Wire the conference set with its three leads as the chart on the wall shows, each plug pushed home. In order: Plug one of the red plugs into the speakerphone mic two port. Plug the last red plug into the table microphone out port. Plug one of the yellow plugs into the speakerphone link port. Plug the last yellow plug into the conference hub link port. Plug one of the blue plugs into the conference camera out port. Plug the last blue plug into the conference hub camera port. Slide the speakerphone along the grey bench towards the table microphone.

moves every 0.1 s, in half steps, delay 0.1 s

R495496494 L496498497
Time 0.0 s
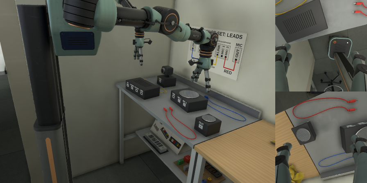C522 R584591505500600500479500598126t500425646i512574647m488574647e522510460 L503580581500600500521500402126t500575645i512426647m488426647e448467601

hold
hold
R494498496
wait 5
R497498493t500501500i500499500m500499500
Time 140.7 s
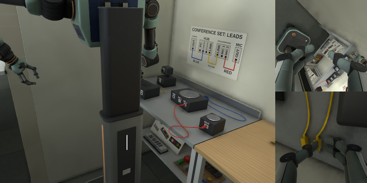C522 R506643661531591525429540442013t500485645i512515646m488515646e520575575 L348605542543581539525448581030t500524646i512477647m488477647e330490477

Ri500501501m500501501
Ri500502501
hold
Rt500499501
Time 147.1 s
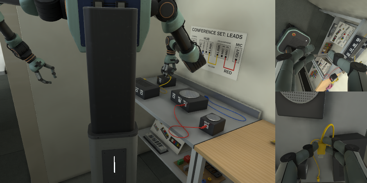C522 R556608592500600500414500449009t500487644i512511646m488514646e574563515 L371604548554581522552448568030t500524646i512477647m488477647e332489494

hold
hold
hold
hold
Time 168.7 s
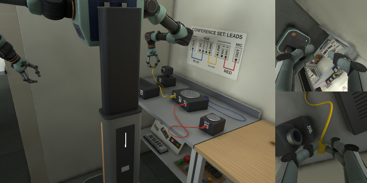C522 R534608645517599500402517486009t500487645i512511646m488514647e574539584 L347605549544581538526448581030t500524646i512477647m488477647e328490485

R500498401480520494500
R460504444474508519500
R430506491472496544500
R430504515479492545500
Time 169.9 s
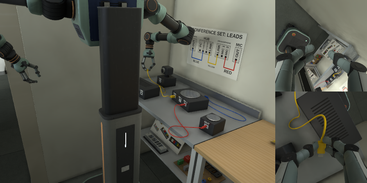C522 R521608628496597475401493492009t500487645i512511646m488514647e575539583 L347605549544581538526448581030t500524646i512477647m488477647e328490485

hold
R504500498
hold
hold
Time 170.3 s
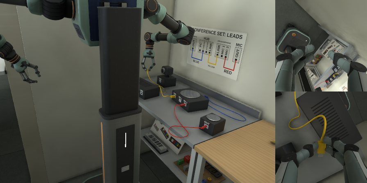C522 R521609628496597475401493492009t500487645i512511646m488514647e575539583 L347605550544581538526448581030t500524646i512477647m488477647e328490485

hold
B498500500
B492501500
B482502500
R503496492500500500500 B472503500
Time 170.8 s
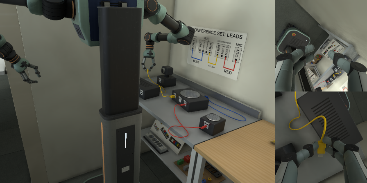C522 R522609627496597475401493492009t500487645i512511646m488514647e576539582 L347605548544582538526448581030t500524646i512477647m488477647e328490484

B463503499
B455504499
R505496496 B447505499
B441505500
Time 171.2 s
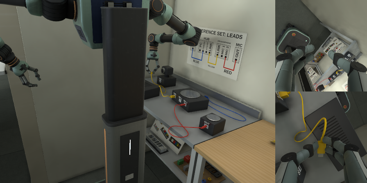C522 R529609610496597474401493492009t500487645i512511646m488514647e582538568 L355605532544581538526448581030t500524646i512477647m488477647e334490470

B438506500
B435506499
B431507499
B431506499
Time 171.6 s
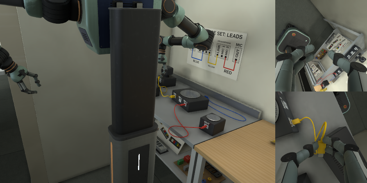C522 R540609585496597475401493492009t500487645i512511646m488514647e592539543 L365605507544581538527448581030t500524646i512477647m488477647e345490446

B431506499
B435506499
B437506500
B442506500
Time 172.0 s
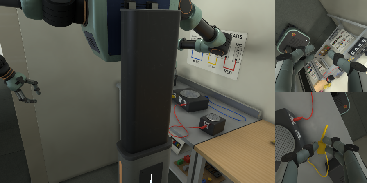C522 R552609557496597475401493492009t500487645i512511646m488514647e604539515 L377604480544581538527448581030t500524646i512477647m488477647e356490419

B448505499
B455504499
B463503500
B471503500
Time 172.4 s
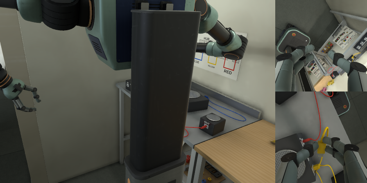C522 R561608537495597475401493492009t500487645i512511646m488514647e613540494 L386604460544581538527448581030t500524646i512477647m488477647e365489398

B480502500
B490501500
hold
hold
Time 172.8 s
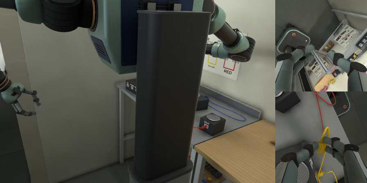C522 R564608530495597475401493492009t500487645i512511646m488514647e616540485 L389604453544581538527448581030t500524646i512477647m488477647e369490389

hold
hold
hold
R501498497502502499500
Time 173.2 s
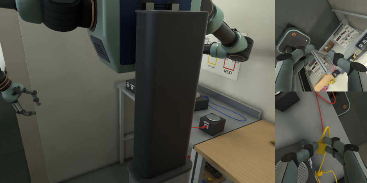C522 R563609531496597474401493492009t500487645i512511646m488514647e616540485 L388605454544581538527448581030t500524646i512477647m488477647e369489389

R491508519507514497500
R480520547514530493500
R464526565520544491500
R449528575524552489500
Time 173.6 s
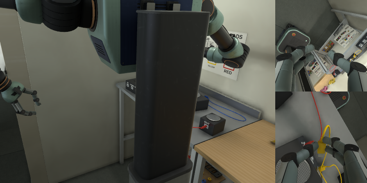C522 R560612538496598482400497508009t500487645i512511646m488514647e612547484 L388604453544581538527448581030t500524646i512477647m488477647e369490389

R435522573524556489500
R423516567522560490500
R410506558519558489500
R399500548515552491500
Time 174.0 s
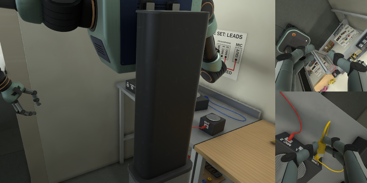C522 R545617553499600498412500547009t500487645i512511646m488514647e589565485 L388605454544581538527448581030t500524646i512477647m488477647e369490389

R390498534513546494500
R386502521511538495500
R385506505507526497500
R386512492504514498500
